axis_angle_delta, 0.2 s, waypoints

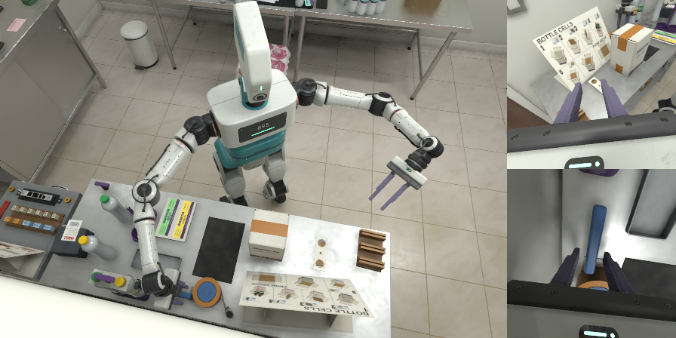R 546 -527 35, 8 11 -99, -82 57 0, 50. L 582 254 288, 26 -81 -53, -95 -31 0, 40. Base. Camera 799 -300 1315, -45 17 -88, 40 92 -2

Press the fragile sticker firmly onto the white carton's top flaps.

right position: -1.6 3.9 13.0; rotation: 0.08 0.68 -0.73 0.5; gripper: 3.4
left position: 0.0 0.0 0.0; rotation: -0.43 -0.90 -0.01 0.1
